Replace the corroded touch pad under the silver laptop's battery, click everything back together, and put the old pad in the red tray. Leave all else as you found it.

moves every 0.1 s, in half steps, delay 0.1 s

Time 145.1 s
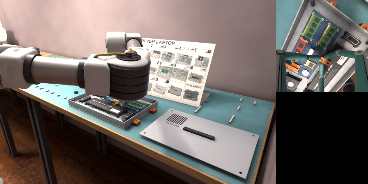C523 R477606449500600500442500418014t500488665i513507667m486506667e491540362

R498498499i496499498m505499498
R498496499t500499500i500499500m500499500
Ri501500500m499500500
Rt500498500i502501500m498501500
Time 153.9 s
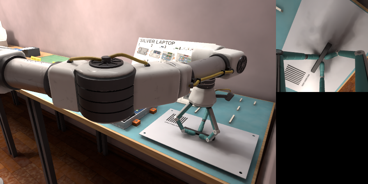C523 R550609392501600500440501420018t500483667i513508668m488507668e483535331

Rm505497500
hold
Rm505496500
hold
Rm504496499
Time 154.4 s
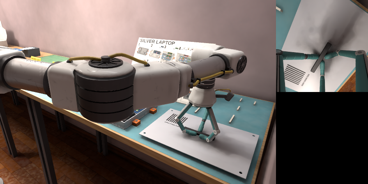C523 R550609392500600500440501420016t500482667i514508668m493506668e483535331

Rm505495499
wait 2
Rt500503498i497498498m503496497
Rt500507496i492496495m507493494
Rt500511494i488493493m511491491
Rm511490492
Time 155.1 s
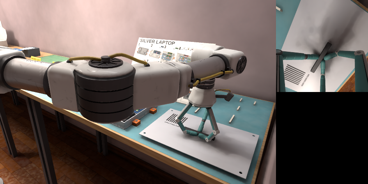C523 R550610392500600500440500420010t500483666i508507664m497506666e483535331

Rt500510495i494494497
hold
Ri495494497
Rt500510496i493494496m508489494
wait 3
R498496501
R498490501
R498480501
R494466502
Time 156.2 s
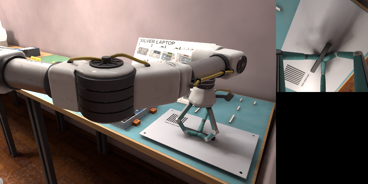C523 R550609392500600500440500420009t500483666i508506665m497506667e484535331

R486446508
R474428517
R456424530
R436432546
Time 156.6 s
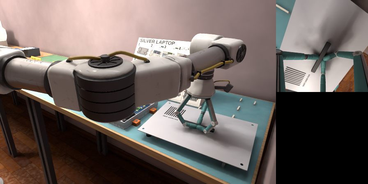C523 R547599395500600500440500420009t500483666i508506666m498506667e483534331

R416454559e503490503
R403474571t500510495m507489493
R394488577
R389494581
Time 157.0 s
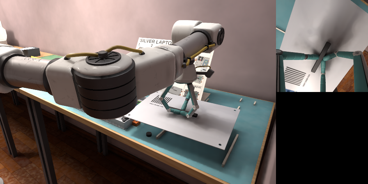C523 R532594406501600500440501420009t500483666i508506666m498506667e484532331

R389496583501500502500
R389496583m506488492
R389496581
R389496581
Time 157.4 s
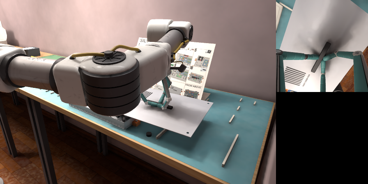C523 R513594420501600500440500420008t500483666i508506666m498505667e486534336

R389496581e518504551
R389496581
R389496581
R389494581
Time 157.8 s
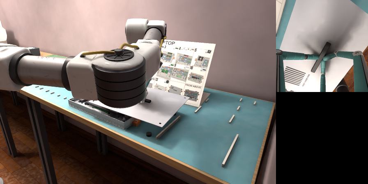C523 R494594435500600500440500420008t500483666i508506666m498505667e489534347

R391496580
R393496580
R403500571
R418506559
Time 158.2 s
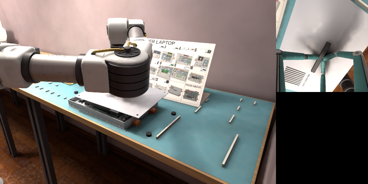C523 R476594449500600500440500420008t500483666i508506666m498505667e491536363

R444510539
R468512521m506487492
R486508508e499500504
R494504500
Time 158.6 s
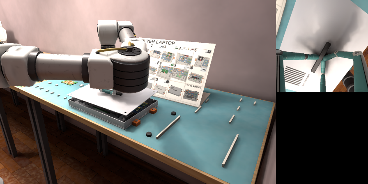C523 R469596454500600500440500420008t500483666i508505666m498505667e492538370

hold
hold
hold
hold
R498498501
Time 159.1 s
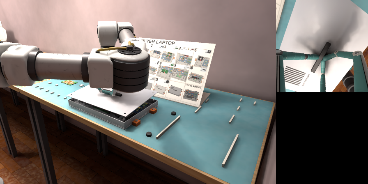C523 R469597454500600500440500420008t500483666i508505666m498505667e492537369

R498500501499502502500
R498504501497502503500
R498506499495502503500
R498508501495500503500m505486492
R498508501495500503500
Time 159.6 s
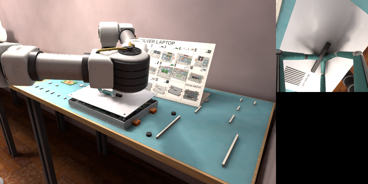C523 R469598454498600498439497421008t500483666i508505666m498505667e492538370

R498506501
R498504499496502501500
R496502499
hold
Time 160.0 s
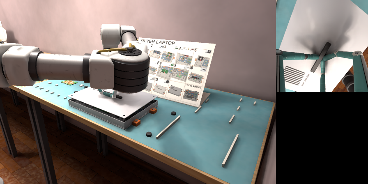C523 R469600454496600495438494421008t500483666i507505666m497505667e491539371

R496498501500500500500
hold
hold
R498498499
R498502499
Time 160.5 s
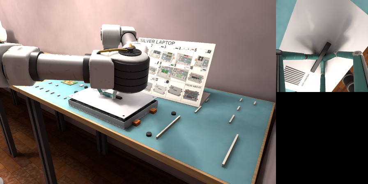C523 R469600454496600495438494422008t500483666i507505666m497505667e491539372

R497506497
R498510499
R498512499
R498512499
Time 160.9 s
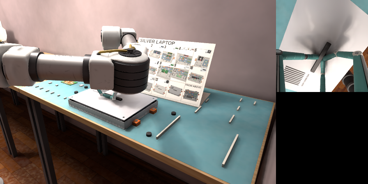C523 R469602454496600495438494422008t500483666i507505666m497505667e491540371

R498510499
R498506499
R496502499
hold
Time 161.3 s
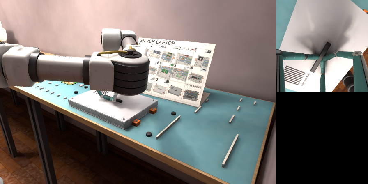C523 R469604453496600495438494422008t500483666i507505665m497505667e491540371

hold
Rt500505498i497498498m503494497
Rt500500501i499500500m501500500
R498498501t500499500i501500500m499500500
Rt500498500i502501500m498501500
R498496499t500497500i502501500m498501500
R496494501t500497500i503501500m497501500
R491484506t500492501i508504501m490504500
R484472519500504500500t500494501i508504501m487505500
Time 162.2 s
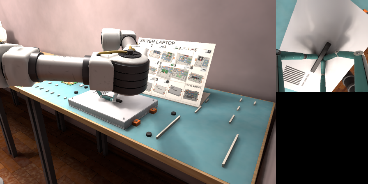C523 R469604454496600495438494422015t500479666i510507666m494507668e491540371

R468464542499516498500t500498501m489504500
R452464562499530498500t500502501i503501501m494501500
R437474585499546496500t500504500
R428484597499560496500t500503500
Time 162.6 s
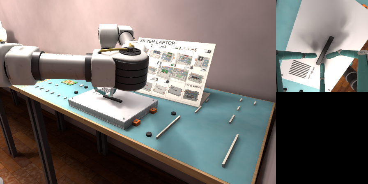C523 R463598461496600495430494429031t500476668i518511667m482511668e491539383

R424494603500570494500e476498614
R422496605502574493500t500501500e471496609
R422496605503576495500
R422496605503576495500
